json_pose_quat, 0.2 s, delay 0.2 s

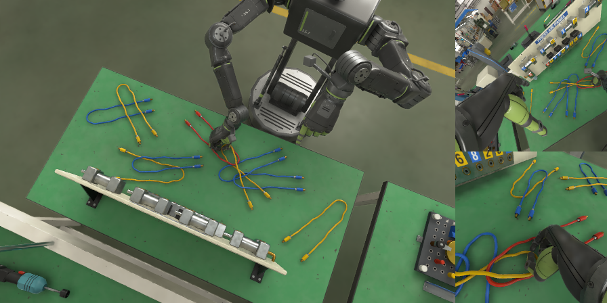R 652 -125 849, 29 38 -88, 47 -86 -22, 0, tips 18 37 105, 19 55 106, 6 44 66, -10 41 59, -21 41 53. L 544 119 1271, 0 0 -100, -100 0 0, 72, tips 15 12 123, 15 -106 124, 6 -43 74, -10 -40 66, -21 -39 60. Base. Camera 910 53 2110, -21 -12 -97, -50 87 0
{"right": {"position": [0.652, -0.125, 0.849], "rotation": [0.159, -0.944, -0.216, -0.189], "gripper": 0.000, "thumb": [0.018, 0.037, 0.105], "index": [0.019, 0.055, 0.106], "middle": [0.006, 0.044, 0.066], "ring": [-0.010, 0.041, 0.059], "little": [-0.021, 0.041, 0.053]}, "left": {"position": [0.544, 0.119, 1.271], "rotation": [0.001, 0.707, -0.707, -0.001], "gripper": 0.072, "thumb": [0.015, 0.012, 0.123], "index": [0.015, -0.106, 0.124], "middle": [0.006, -0.043, 0.074], "ring": [-0.010, -0.040, 0.066], "little": [-0.021, -0.039, 0.060]}, "base": [0.000, 0.000, 0.000]}

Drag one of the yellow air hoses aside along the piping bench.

{"right": {"position": [0.647, -0.129, 0.857], "rotation": [0.082, -0.971, -0.096, -0.203], "gripper": 0.010, "thumb": [0.018, 0.029, 0.106], "index": [0.018, 0.064, 0.107], "middle": [0.006, 0.043, 0.072], "ring": [-0.010, 0.040, 0.066], "little": [-0.020, 0.039, 0.057]}, "left": {"position": [0.544, 0.119, 1.272], "rotation": [0.000, 0.707, -0.707, 0.000], "middle": [0.006, -0.043, 0.075]}}
